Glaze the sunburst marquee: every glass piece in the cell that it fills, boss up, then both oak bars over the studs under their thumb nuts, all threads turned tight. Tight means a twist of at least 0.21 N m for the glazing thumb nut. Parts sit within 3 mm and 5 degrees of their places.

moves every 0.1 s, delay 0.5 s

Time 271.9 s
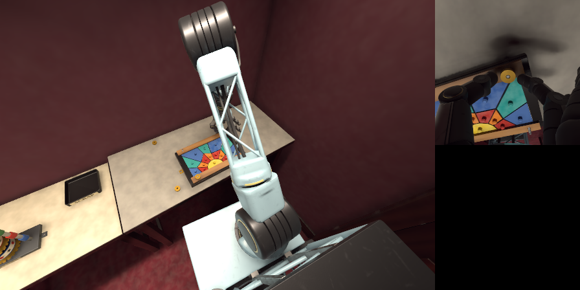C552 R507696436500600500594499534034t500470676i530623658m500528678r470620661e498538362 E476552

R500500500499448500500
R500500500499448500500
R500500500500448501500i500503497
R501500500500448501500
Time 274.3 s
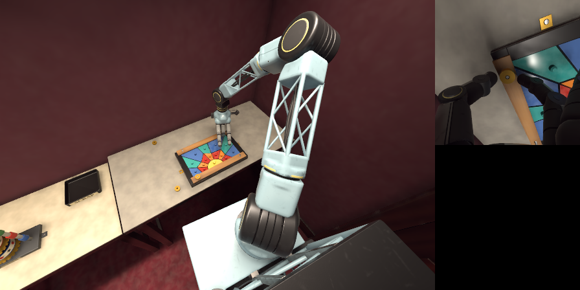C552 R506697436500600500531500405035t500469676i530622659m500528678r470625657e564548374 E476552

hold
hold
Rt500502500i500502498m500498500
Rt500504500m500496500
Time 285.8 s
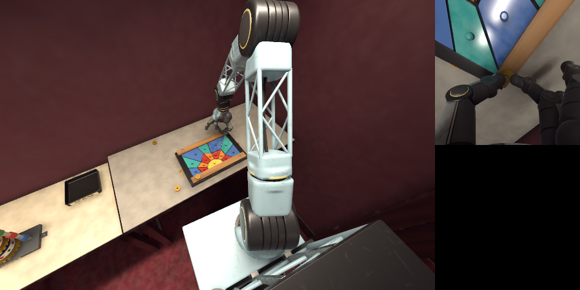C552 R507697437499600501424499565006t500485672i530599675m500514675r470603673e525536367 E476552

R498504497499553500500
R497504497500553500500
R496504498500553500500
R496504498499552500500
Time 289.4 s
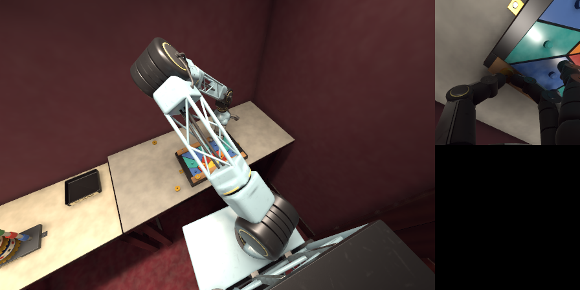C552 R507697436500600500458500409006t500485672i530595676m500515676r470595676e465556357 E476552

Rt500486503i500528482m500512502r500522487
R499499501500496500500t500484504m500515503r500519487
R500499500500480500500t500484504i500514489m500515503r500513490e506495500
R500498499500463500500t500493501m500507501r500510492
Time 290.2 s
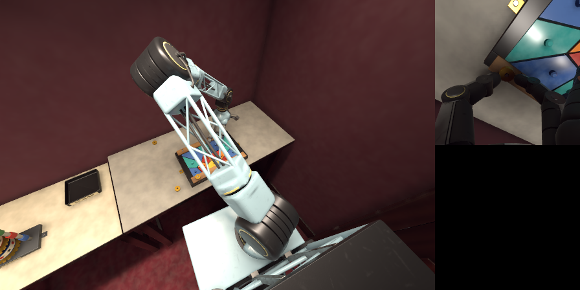C552 R506697436500600500470500405032t500471676i530622659m500527678r470619662e466554356 E476552

R500502500500452500500
R500502500500452500500
R501503500501452500500
R501503500501452500500
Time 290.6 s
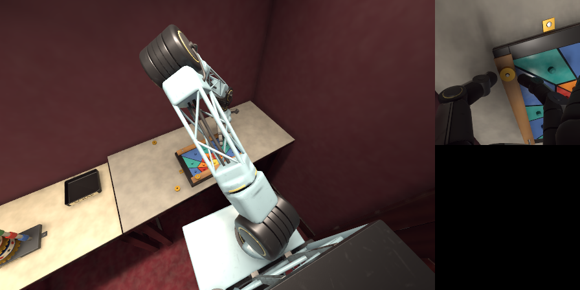C552 R507696436500600500538500407036t500469676i530624657m500528678r470624657e475548358 E476552

R501502499500451500500
R500501500500460500500
R500500500500480500500
hold
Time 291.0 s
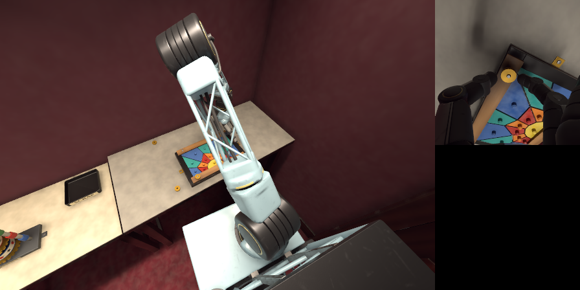C552 R506697436500600500590500457036t500469676i530624657m500528678r470624657e486543360 E476552

hold
hold
Rt500503500m500497500
R500501500500500500500t500505500m500495500
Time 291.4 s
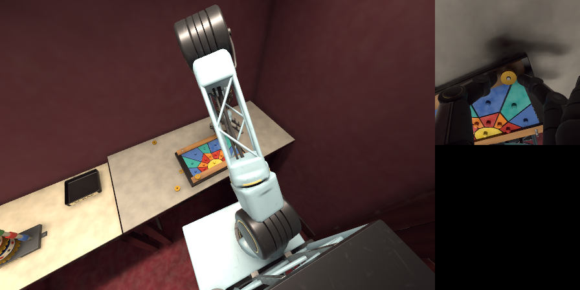C552 R507698436500600500599500511036t500469676i530624657m500528678r470625657e494540362 E476552

hold
R500500500t500505500m500501500
Rt500505500m500501500
R499500500500503500500
R500500500500519500500t500505500
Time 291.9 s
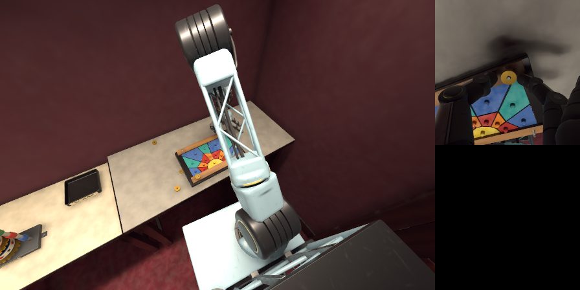C552 R507698436500600500599500511032t500471676i530624657m500527678r470625657e494540362 E476552

R500500500500537500500t500501500m500498500
R500500500500545500500t500508497i500498501m500485495r500497503
R500500500500546500500t500516493i500495504m500473489r500494505
R500500500500546500500t500522490i500491507m500465484r500493506
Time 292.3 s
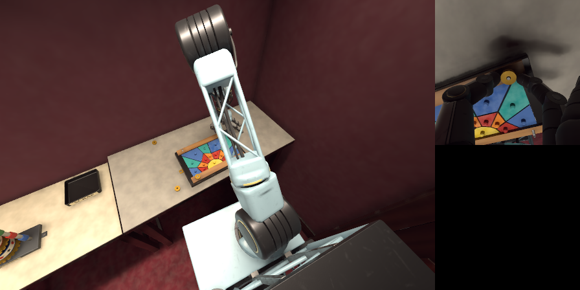C552 R507698436500600500600500510027t500476676i530624657m500527678r470625657e493540362 E476552

R499500500500542500500t500520492i500492506m500470487r500492506
R499502500500526500500t500514494i500495503m500477491r500492506
Rm500477491r500492506
R499504501t500511495i500502499m500476490r500492505
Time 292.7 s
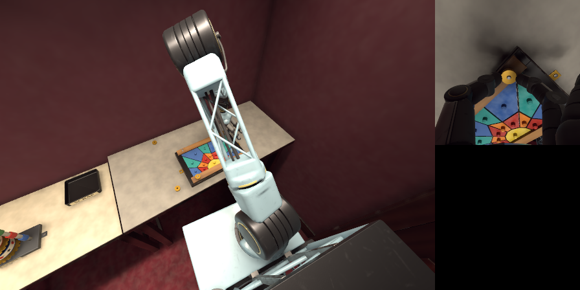C552 R507698436500600500586500449020t500479675i530620661m500523677r470622659e484544360 E476552

Rt500512495m500475489r500492505
R499504501500503500500t500513494i500504498m500474488r500492505
R499504501500517501500m500473488r500492505
R499504501500530501500t500514493m500472487r500492505
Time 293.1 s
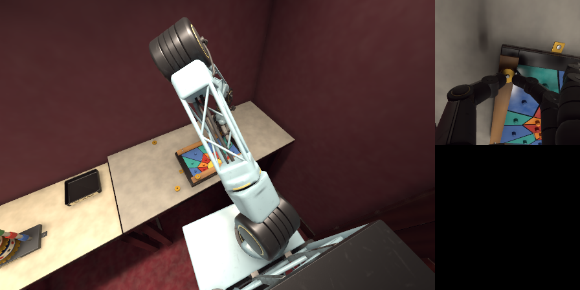C552 R507697436500600500559500419008t500486672i530606671m500518675r470613666e479546359 E476552

R499504501500523500500i500498501r500492504
Rt500514494i500496503
hold
R500504501500500500500i500496502r500498501
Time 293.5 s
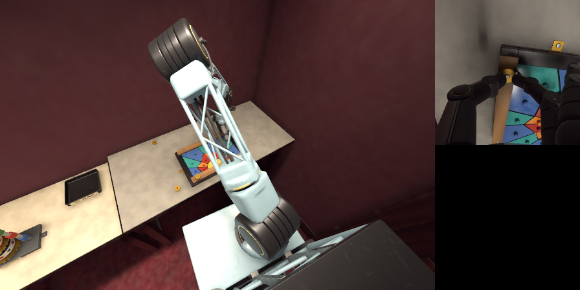C552 R507697436500600500550500413008t500486672i530609670m500518675r470604672e477547359 E476552

R499504501500503500500i500501499r500498501
R499504501500519500500
R499504501500536500500i500499501
R499504501500533500500e481514499
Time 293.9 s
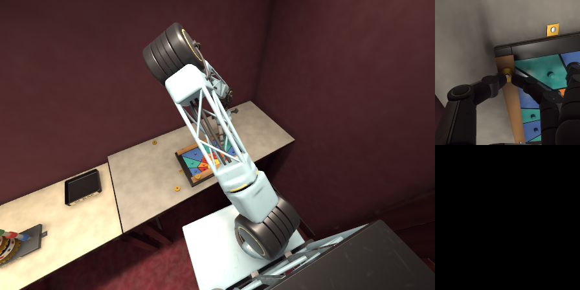C552 R507697436500600500532500405007t500487672i530607671m500517675r470596676e474548358 E476552

R500504501500516500500
Ri500502498
R502505500
hold
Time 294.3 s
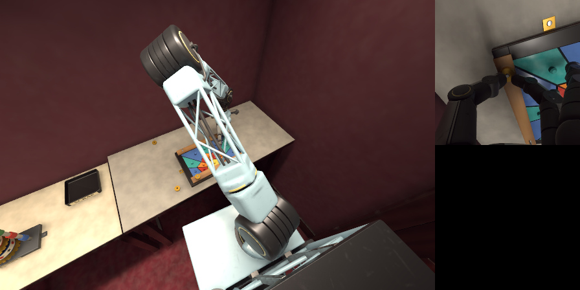C552 R506697436500600500504500400007t500487673i530607671m500517675r470595676e471551357 E476552

R502503500t500511495i500505497m500477490r500504498
R503501500t500499499i500510493m500491496r500516491
R503500500t500487502i500514490m500506501r500524485
R502499500t500484503i500515488m500511503r500521486
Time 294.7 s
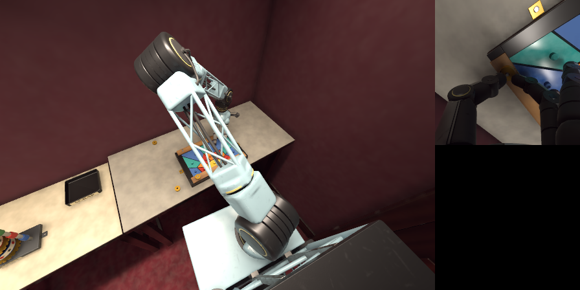C552 R506697436500600501491501400007t500486673i530605672m500517675r470595676e468553357 E476552

R503498501500488500500t500482503m500514503r500515489
R502499500500469500500t500490502m500509502r500509493
R504500500500457499500t500496501
R502500500500453499500m500501500r500504497
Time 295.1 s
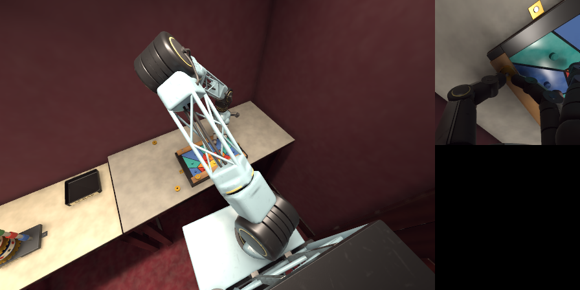C552 R506697436500600500490500400009t500484673i530614665m500517675r470607670e468552357 E476552

R500500500500453500500m500499500
R500500500500453500500
R501500500500453500500
R500501500500465500500
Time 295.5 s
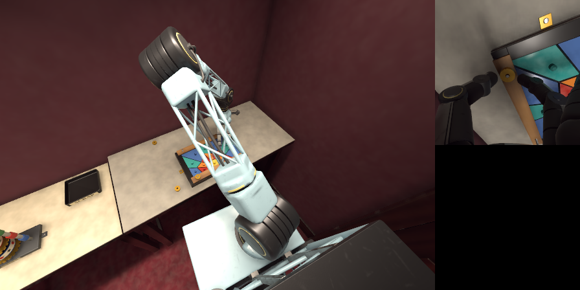C552 R507697436500600500529500404036t500469676i530623658m500529678r470623658e474549358 E476552

R500503500500485500500
R499505500
R499505500
hold
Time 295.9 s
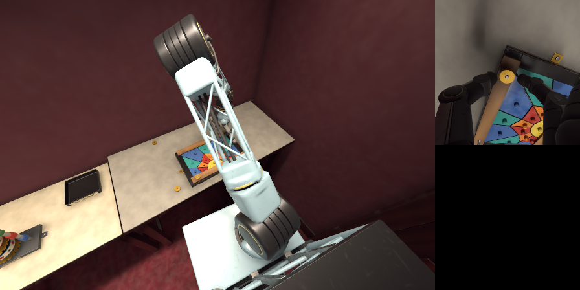C552 R507697436500600500585500448035t500469676i530623658m500528678r470625656e484543360 E476552

hold
hold
Rt500503500m500498500
Rt500506500m500495500
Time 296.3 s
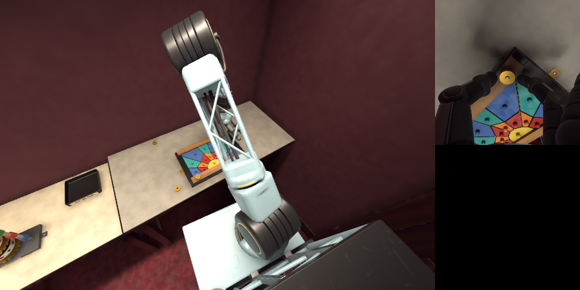C552 R507698436500600500592500460035t500469676i530623658m500528678r470625657e486544361 E476552

hold
Rt500506500m500495500
Rt500501500m500495500
Rt500505498i500501499m500493498r500499501
Rt500514495i500498502m500480492r500496504
Rt500523491i500494505m500468485r500492507
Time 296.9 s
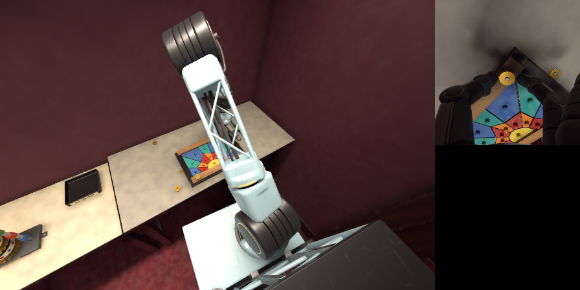C552 R507699436500600500591500460029t500472676i530623658m500525678r470625657e486544361 E476552

Rt500524490i500491507m500466483r500491507
Rt500524490i500491507m500465483r500492507
Ri500493505r500492506
Ri500497502r500492505
R500501500500503500500r500492505
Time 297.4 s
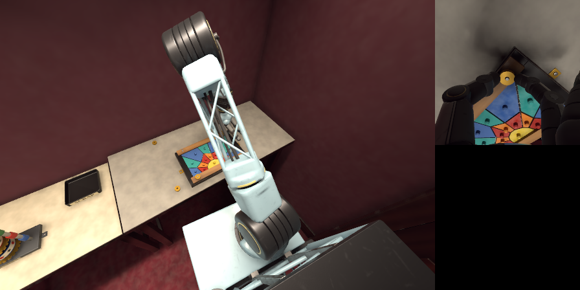C552 R507699436500600500591500459023t500476676i530621661m500522678r470622659e486544361 E476552

R500501500500519500500i500501499r500492505
R500500501500536500500r500492505
R499501500500532500500t500521492m500468485r500492504
R497505501500514500500t500512495m500476489r500495502
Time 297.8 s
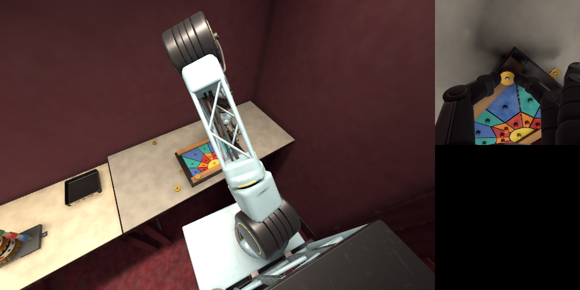C552 R507699436500600500591500459021t500477675i530607671m500521677r470612667e486544361 E476552

Rt500512495m500475488r500497501
Rt500513494m500473487r500496502
Ri500504498
R498503501t500509496m500478490r500501499
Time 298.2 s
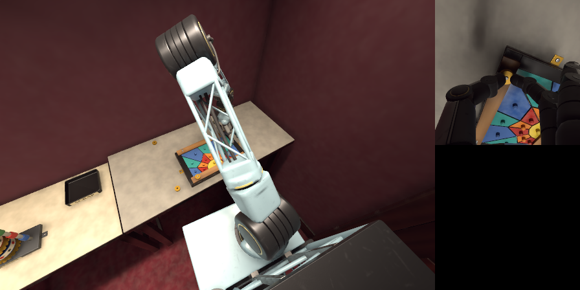C552 R508697436500600500570500428007t500485672i530604673m500515675r470602673e481546360 E476552

R498501501t500497500i500512492m500494497r500515491
Rt500485503i500516488m500510502r500521487
R497501501t500482504i500513490m500515503r500520487
R494497499500494501500t500480504m500517503r500514490
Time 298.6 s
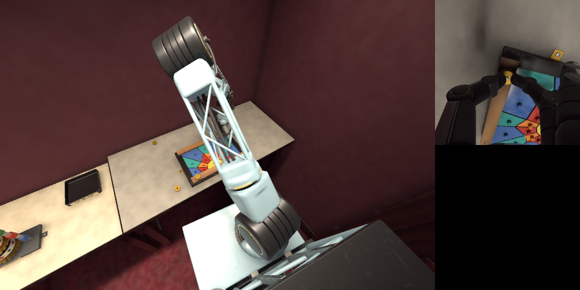C552 R508697436500600500568500427007t500485672i530604673m500515675r470597675e480546360 E476552

R492492497500483500500t500488502i500505496m500513502r500510492
R487488495500468500500t500496500i500505496m500504500
R481490494500455500500m500499500
R477493493499448500500t500501500i500505495
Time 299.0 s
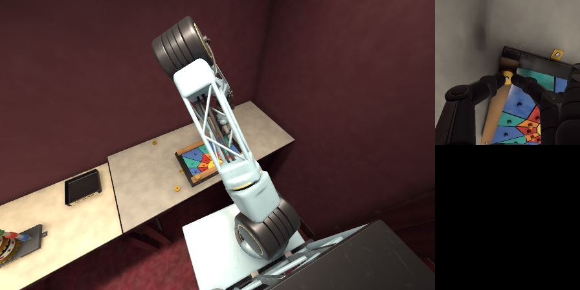C552 R507697436500600500568500427021t500477674i530617664m500521677r470615665e480546360 E476552

R475494492499445500500i500503497
R474495493500444500500
R473496493500444500500
R471497493499445500500
